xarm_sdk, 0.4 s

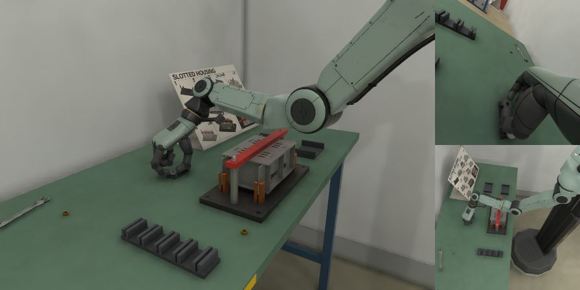R 644 -291 10, 5 3 -100, 82 57 5, 8, tips 22 36 128, 24 73 130, 8 52 89, -13 48 79. Base. Camera 427 523 390, 9 -94 -33, -100 -9 -2
arm.set_servo_cartesian([644.0, -290.5, 9.6, 177.0, 0.2, 124.8])
arm.set_gripper_position(59)
arm.move_thumb(22.2, 35.8, 128.2)
arm.move_index(23.9, 73.5, 130.1)
arm.move_middle(7.9, 52.5, 89.1)
arm.move_ring(-13.4, 48.3, 79.0)
base.move(0.0, 0.0, 0.0)

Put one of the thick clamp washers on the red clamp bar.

arm.set_servo_cartesian([644.0, -290.5, 9.2, 177.0, 0.2, 124.8])
arm.set_gripper_position(23)
arm.move_thumb(22.2, 38.8, 127.2)
arm.move_index(23.8, 70.3, 128.6)
arm.move_middle(8.0, 52.5, 82.1)
arm.move_ring(-13.4, 48.4, 73.3)
